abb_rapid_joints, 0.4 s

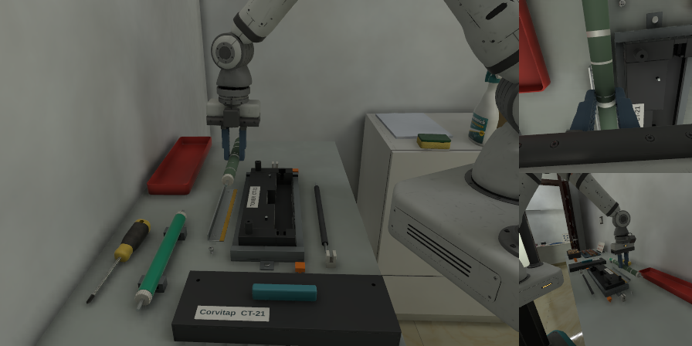R joints -48 35 101 2 42 -106, 424 412 100, 1 4 -100, -46 -89 -4, 23. Torso joints 549. Base. Camera -323 661 422, 84 -35 -43, -39 -92 -2
MoveAbsJ [-48.1,35.0,101.4,1.6,41.7,-105.9], vmax, fine, tool0;
g_MoveTo 23.0;
Set_torso [548.9];
Set_base [0.0,0.0,0.0];

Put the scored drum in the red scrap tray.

MoveAbsJ [-43.5,47.1,77.9,2.4,51.1,-110.9], vmax, fine, tool0;
g_MoveTo 17.0;
